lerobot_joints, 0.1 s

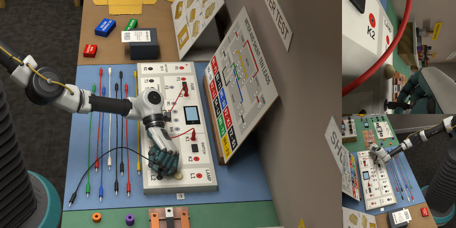R joints 8 50 41 -9 -80 59, 144 -790 53, -70 -12 -70, 1 -99 16, 0, tips 16 36 106, 18 57 109, 7 45 63, -10 43 56, -22 42 51. Torso joints 462. Base. Camera -555 -1285 1131, 60 40 -69, 58 -82 3
{"j1.pos": 8.4, "j2.pos": 49.9, "j3.pos": 41.0, "j4.pos": -9.4, "j5.pos": -79.8, "j6.pos": 59.2, "grip.pos": 0, "thumb_x.pos": 16.0, "thumb_y.pos": 35.9, "thumb_z.pos": 106.5, "index_x.pos": 18.4, "index_y.pos": 56.6, "index_z.pos": 108.8, "middle_x.pos": 6.6, "middle_y.pos": 45.4, "middle_z.pos": 62.7, "ring_x.pos": -10.3, "ring_y.pos": 42.7, "ring_z.pos": 56.3, "little_x.pos": -21.7, "little_y.pos": 41.6, "little_z.pos": 51.2, "t1.pos": 461.9, "forward.pos": 0.0, "left.pos": 0.0, "turn_left.pos": 0.0}

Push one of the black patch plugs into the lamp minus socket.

{"j1.pos": 2.6, "j2.pos": 49.6, "j3.pos": 45.7, "j4.pos": -10.2, "j5.pos": -77.0, "j6.pos": 61.8, "grip.pos": 0, "thumb_x.pos": 22.4, "thumb_y.pos": 64.5, "thumb_z.pos": 84.5, "index_x.pos": 25.4, "index_y.pos": 29.2, "index_z.pos": 85.6, "middle_x.pos": 6.6, "middle_y.pos": 45.4, "middle_z.pos": 62.1, "ring_x.pos": -10.4, "ring_y.pos": 42.6, "ring_z.pos": 56.2, "little_x.pos": -21.3, "little_y.pos": 41.7, "little_z.pos": 51.4, "t1.pos": 461.8, "forward.pos": 0.1, "left.pos": 0.0, "turn_left.pos": 0.0}
